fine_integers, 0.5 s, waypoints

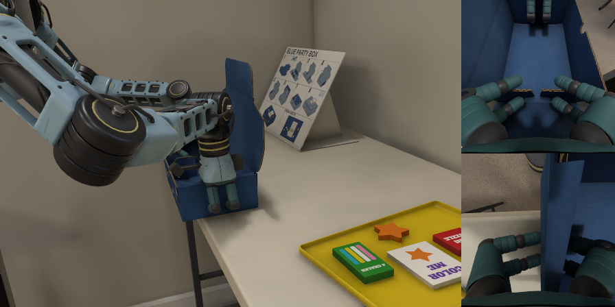R 425 -136 4, 0 0 -100, 3 100 0, 4, tips 19 -2 105, 19 18 108, -19 18 108, -19 -2 105. L 431 96 48, -1 -76 -65, -100 2 0, 41, tips 19 29 113, 19 -29 113, -19 -29 113, -19 29 113. Base. Camera 252 -933 389, 24 92 -30, 96 -27 -9
42534,-13614,389,453,31402,-77,408,1858,-209,10492,1857,1819,10816,-1857,1832,10805,-1857,-154,10490,43063,9591,4792,16861,-17195,7861,4110,1856,2877,11292,1857,-2853,11267,-1857,-2880,11317,-1857,2863,11278,0,0,0

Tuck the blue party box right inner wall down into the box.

42665,-13779,-263,353,31353,-2432,169,1858,-109,10492,1857,1722,10627,-1857,1620,10628,-1857,137,10383,42993,9657,4419,16844,-17150,7842,4265,1854,2893,11314,1857,-3267,11417,-1857,-3016,11370,-1857,2933,11253,1,10,3
